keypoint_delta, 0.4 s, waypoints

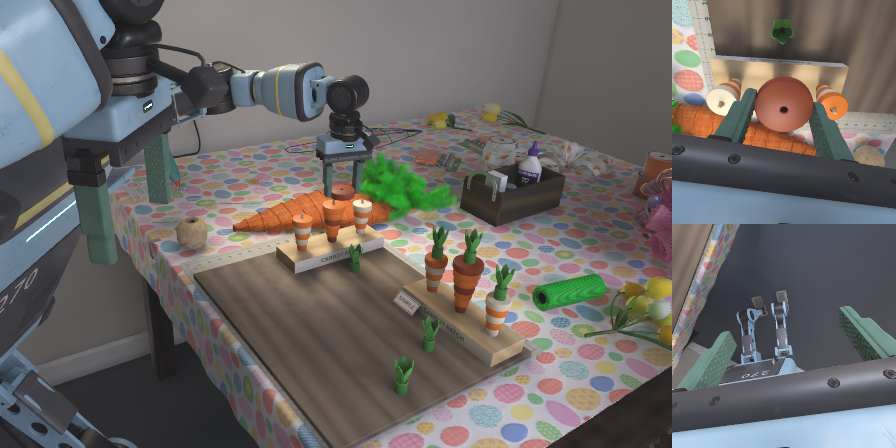R -174 249 478, 0 100 0, -12 0 -99, 110. L 38 512 1158, -1 100 -1, -91 -1 -41, 56. Base. Camera 704, 2 46 89, 100 -5 0

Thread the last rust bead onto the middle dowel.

R500500500 L486504529509500503494499494 B500500500
